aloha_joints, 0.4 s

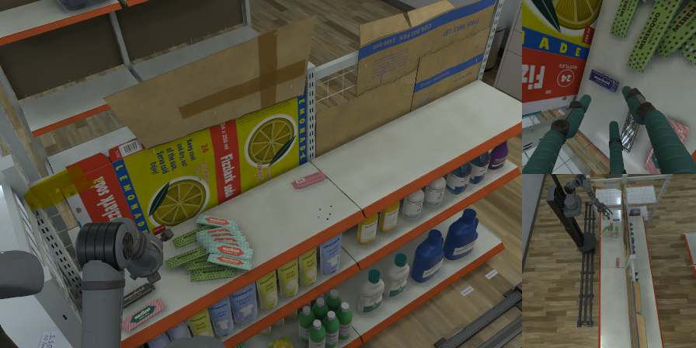R joints -90 123 46 108 96 22 73, 534 -37 94, 57 1 -82, -39 -88 -28, 60. Torso joints 868. Base. Camera -405 23 1227, 65 -33 -69, -52 -85 -7
[-1.575, 2.147, 0.800, 1.888, 1.680, 0.383, 1.270, 0.47, 0.868, 0.000, 0.000, 0.000]

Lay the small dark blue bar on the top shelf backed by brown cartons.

[-1.373, 1.905, 0.910, 1.746, 1.649, 0.346, 1.375, 0.43, 0.868, 0.000, 0.000, 0.000]
